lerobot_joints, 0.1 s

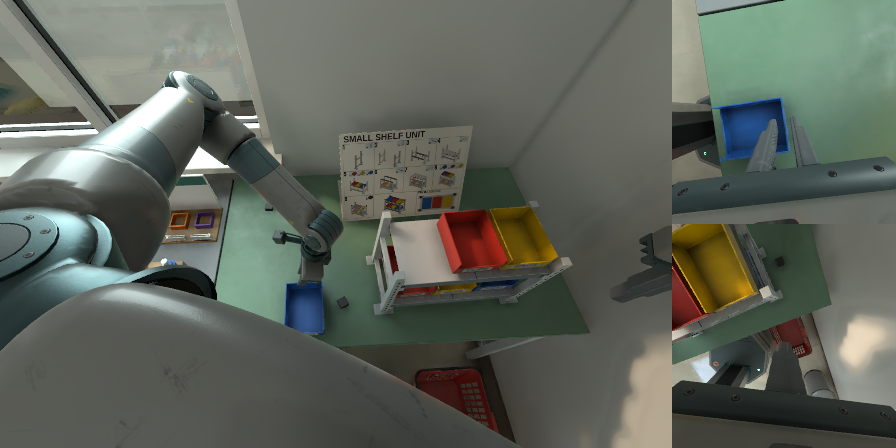R joints 84 65 -92 119 -96 84 -126, 505 -362 347, 0 1 -100, 0 -100 -1, 0. L joints 70 37 -126 121 -123 73 36, 342 251 98, -13 22 -97, 87 49 -1, 22. Torso joints 934. Base. Head 27 58. Camera 118 29 865, 47 24 -85, 45 -89 0
{"right_j1.pos": 83.6, "right_j2.pos": 65.2, "right_j3.pos": -92.2, "right_j4.pos": 118.9, "right_j5.pos": -96.1, "right_j6.pos": 84.0, "right_j7.pos": -126.2, "right_grip.pos": 0, "left_j1.pos": 70.1, "left_j2.pos": 37.4, "left_j3.pos": -125.8, "left_j4.pos": 120.7, "left_j5.pos": -123.1, "left_j6.pos": 73.1, "left_j7.pos": 35.7, "left_grip.pos": 17, "t1.pos": 934.5, "forward.pos": 0.0, "left.pos": 0.0, "turn_left.pos": 0.0, "pan.pos": 26.8, "tilt.pos": 58.0}

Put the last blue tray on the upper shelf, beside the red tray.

{"right_j1.pos": 83.7, "right_j2.pos": 65.2, "right_j3.pos": -92.2, "right_j4.pos": 118.9, "right_j5.pos": -96.1, "right_j6.pos": 84.0, "right_j7.pos": -126.2, "right_grip.pos": 0, "left_j1.pos": 69.2, "left_j2.pos": 36.9, "left_j3.pos": -125.8, "left_j4.pos": 119.7, "left_j5.pos": -123.7, "left_j6.pos": 73.0, "left_j7.pos": 36.3, "left_grip.pos": 17, "t1.pos": 934.4, "forward.pos": 0.0, "left.pos": -0.1, "turn_left.pos": 0.0, "pan.pos": 26.7, "tilt.pos": 58.0}
